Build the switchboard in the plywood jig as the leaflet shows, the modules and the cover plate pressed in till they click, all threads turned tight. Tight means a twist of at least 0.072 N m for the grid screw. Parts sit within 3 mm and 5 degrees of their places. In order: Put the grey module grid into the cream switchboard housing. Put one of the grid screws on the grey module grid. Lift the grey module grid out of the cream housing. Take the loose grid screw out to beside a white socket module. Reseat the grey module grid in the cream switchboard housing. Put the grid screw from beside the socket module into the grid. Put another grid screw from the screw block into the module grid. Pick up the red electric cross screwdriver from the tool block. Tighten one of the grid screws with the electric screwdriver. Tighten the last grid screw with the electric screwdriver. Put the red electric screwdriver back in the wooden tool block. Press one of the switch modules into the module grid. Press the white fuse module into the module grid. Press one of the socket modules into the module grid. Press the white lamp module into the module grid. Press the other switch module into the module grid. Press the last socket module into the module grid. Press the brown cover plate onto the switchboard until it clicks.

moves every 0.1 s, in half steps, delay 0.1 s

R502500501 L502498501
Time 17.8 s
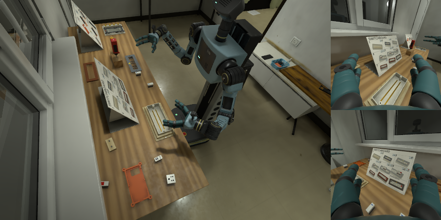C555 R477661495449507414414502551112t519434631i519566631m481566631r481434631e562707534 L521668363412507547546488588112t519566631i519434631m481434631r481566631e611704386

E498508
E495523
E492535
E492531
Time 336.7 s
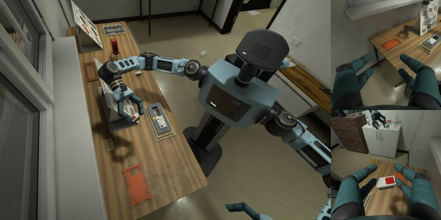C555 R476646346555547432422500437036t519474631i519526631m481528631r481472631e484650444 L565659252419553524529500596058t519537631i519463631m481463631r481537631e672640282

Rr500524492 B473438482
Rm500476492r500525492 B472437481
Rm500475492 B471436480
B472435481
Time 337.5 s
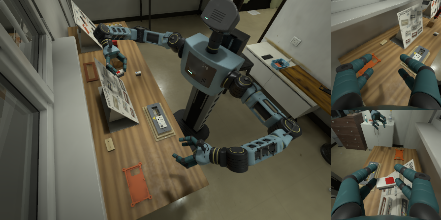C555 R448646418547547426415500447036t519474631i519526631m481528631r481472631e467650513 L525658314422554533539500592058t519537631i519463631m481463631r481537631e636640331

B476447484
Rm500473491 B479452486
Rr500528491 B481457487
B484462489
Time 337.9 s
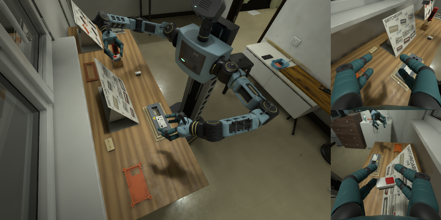C555 R439646449543547423413500451036t519474631i519526631m481528631r481472631e463650543 L511658342424554537544500590058t519537631i519463631m481463631r481537631e622640353

Rm500472490r500528490 B486468491
B489475492
Rr500529490 B492481494
Rm500471490 B495488497
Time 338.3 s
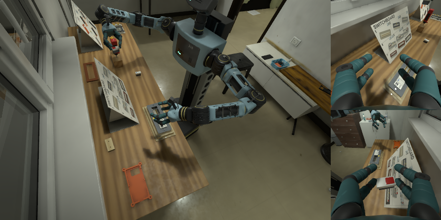C555 R434646468541547422412500453036t519474631i519526631m481528631r481472631e460650561 L503658359425554539547500589058t519537631i519463631m481463631r481537631e614640366

hold
Rr500530489
Rm500471489
Rm500470489
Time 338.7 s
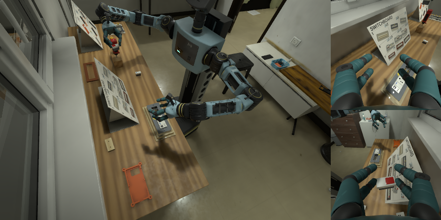C555 R433646472541547422411500454036t519474631i519526631m481528631r481472631e460650565 L501658362425554540547500588058t519537631i519463631m481463631r481537631e612640369

hold
Rr500531488
hold
Rm500469489
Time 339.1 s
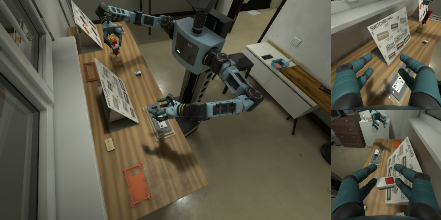C555 R433646472541547422411500454036t519474631i519526631m481528631r481472631e460650565 L501658362425554540547500588058t519537631i519463631m481463631r481537631e612640369

Rm500469488r500532488
hold
Rm500468488
Rr500533487
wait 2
Rm500467487 L495508526500504500500
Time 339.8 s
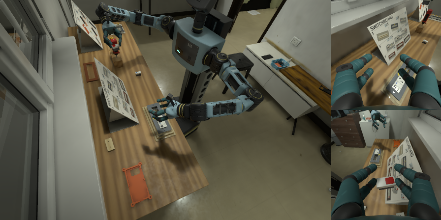C555 R433646472541547422411500454036t519474631i519526631m481528631r481472631e460650565 L501658362425554540547500588058t519537631i519463631m481463631r481537631e612640369

Rr500534486 L486518555500508500500
L476530587500512500500
L468538611500516500500
Rm500466487 L464544626500518500500
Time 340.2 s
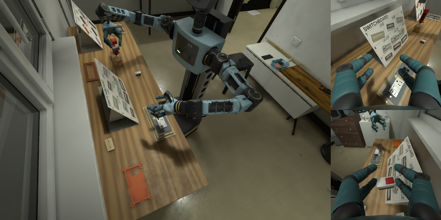C555 R433646472541547422411500454036t519474631i519526631m481528631r481472631e460650565 L499662371427554543551500586058t519537631i519463631m481463631r481537631e612640369

Rr500535486 L462544632500520500500
Rm500466486 L462546635500520500500
Rr500535485 L462546635500520500500e445510486
L462546635502520501500
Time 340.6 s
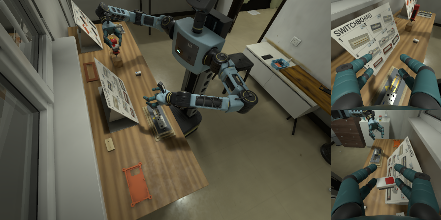C555 R433646472541547422411500454036t519474631i519526631m481528631r481472631e460650565 L492669392432554550560500580058t519537631i519463631m481463631r481537631e607643368

Rm500465486r500536485 L462546635502520501500
L464546636500520500500
Rr500536484 L464546636500520500500
Rm500465485 L462546635500518500500
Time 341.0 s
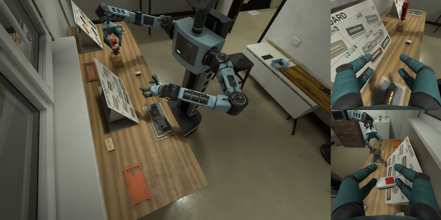C555 R433646472541547422411500454036t519474631i519526631m481528631r481472631e460650565 L486677414439554558568500573058t519537631i519463631m481463631r481537631e596645366

Rr500537484 L462546635500518500500e398520505
Rm500464485 L462546635500520500500e393518511
L462546635499520502500e386516521
L462548635499520502500e384516530
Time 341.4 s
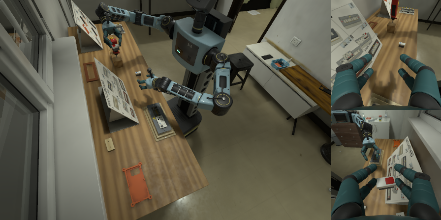C555 R433646472541547422411500454036t519474631i519526631m481528631r481472631e460650565 L479685437446554564576500565058t519537631i519463631m481463631r481537631e580648366

Rr500538483 L463548633499518502500e384518540
Rm500463484 L463546633500518500500e387522549
L463546633500518500500e387526562
L462548635500518500500e392530571
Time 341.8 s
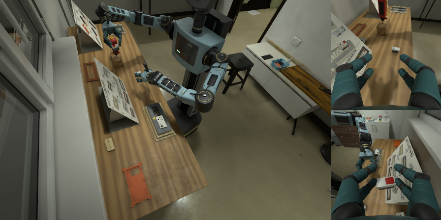C555 R433646472541547422411500454036t519474631i519526631m481527631r481472631e460650565 L473693459453554570583500556058t519537631i519463631m481463631r481537631e560651372

L462548635499518502500e397532582
Rr500539483 L462546635500518503500e405536591
Rm500462483 L462546632499518502500
Rr500539482 L461548629499518502500
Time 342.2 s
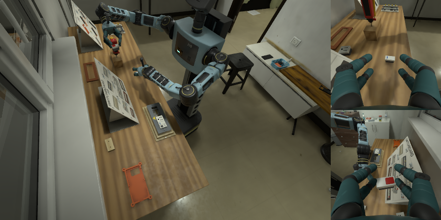C555 R433646472541547422411500454036t519474631i519526631m481528631r481472631e460650565 L466701481461554575589500546058t519537631i519463631m481463631r481537631e543657385

L465550622500516500500
L476556590500512500500
L487558553
Rm500461482 L496544522
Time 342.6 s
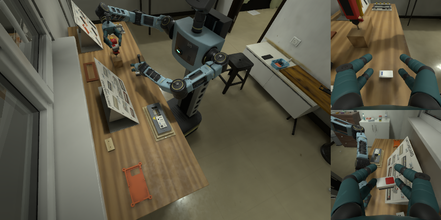C555 R433646472541547422411500454036t519474631i519526631m481528631r481472631e460650565 L461710499469554578593499538058t519537631i519463631m481463631r481537631e533665402

L499526504
hold
hold
L503500500
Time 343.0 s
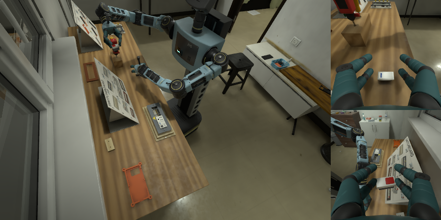C555 R433646472541547422411500454036t519474631i519526631m481527631r481472631e460650565 L461714501469554578593500538058t519537631i519463631m481463631r481537631e532669406

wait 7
L504498498
L505498496
hold
hold
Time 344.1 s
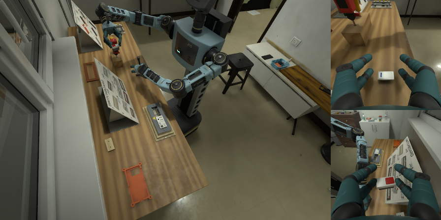C555 R433646472541547422411500454036t519474631i519526631m481527631r481472631e460650565 L461714501468554578593500538058t519537631i519463631m481463631r481537631e533669406

L503498500
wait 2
L503518500500500503500
L503534500
L503544500
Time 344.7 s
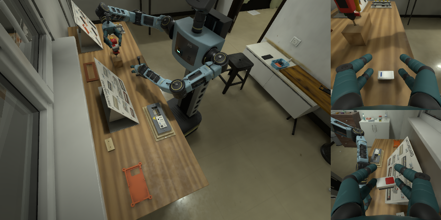C555 R433646472541547422411500454036t519474631i519526631m481527631r481472631e460650565 L461715501468554578593500538058t519537631i519463631m481463631r481537631e533669406

L502542501
L503528500
L504514501
L503504500
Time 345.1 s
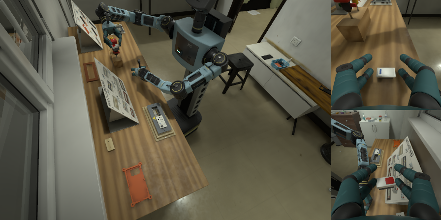C555 R433646472541547422411500454036t519474631i519526631m481527631r481472631e460650565 L461722501468554578593501538058t519537631i519463631m481463631r481537631e534674408

hold
hold
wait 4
Lt500489500i500511500m500511500r500489500
Lt500491499i500513499m500514499r500486499
